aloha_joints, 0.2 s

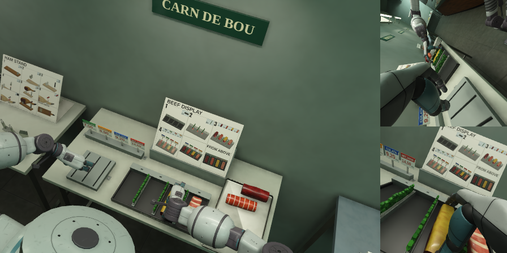R joints 88 39 -102 119 21 -65 99, 618 10 50, 8 21 -98, 99 5 9, 119, tips 22 -26 144, 30 140 147, 6 139 148. L joints 16 99 -26 114 137 -30 -111, 546 461 144, 50 2 -87, -5 100 0, 23, tips 21 -36 153, 30 -79 154, 6 -79 155. Torso joints 523. Base. Camera -109 -258 1492, 63 20 -75, 41 -90 11
[0.283, 1.724, -0.448, 1.983, 2.383, -0.526, -1.940, 0.19, 0.021, -0.036, 0.153, 0.030, -0.079, 0.154, 0.006, -0.079, 0.155, 1.542, 0.679, -1.775, 2.076, 0.373, -1.143, 1.736, 1.00, 0.022, -0.026, 0.144, 0.030, 0.140, 0.147, 0.006, 0.139, 0.148, 0.523, 0.000, 0.000, 0.000]

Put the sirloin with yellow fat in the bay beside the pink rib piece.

[0.283, 1.724, -0.448, 1.983, 2.383, -0.526, -1.940, 0.19, 0.021, -0.036, 0.153, 0.030, -0.079, 0.154, 0.006, -0.079, 0.154, 1.545, 0.682, -1.769, 2.085, 0.374, -1.150, 1.735, 1.00, 0.022, -0.031, 0.140, 0.030, 0.147, 0.142, 0.006, 0.147, 0.142, 0.523, 0.000, 0.000, 0.000]
